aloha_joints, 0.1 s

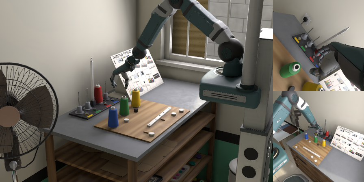R joints 5 45 104 -7 -12, 658 -39 163, 3 -13 -99, 100 8 2, 51, tips 15 14 125, 24 80 126, 6 80 125. Torso joints 737. Base. Camera -328 1674 846, 43 -84 -34, -89 -46 0
[0.079, 0.787, 1.811, -0.130, -0.205, 0.53, 0.015, 0.014, 0.125, 0.024, 0.080, 0.126, 0.006, 0.080, 0.125, 0.737, 0.000, 0.000, 0.000]

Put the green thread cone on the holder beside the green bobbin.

[0.035, 0.753, 1.923, -0.194, -0.246, 0.54, 0.015, 0.014, 0.125, 0.024, 0.081, 0.126, 0.006, 0.080, 0.125, 0.737, 0.000, 0.000, 0.000]
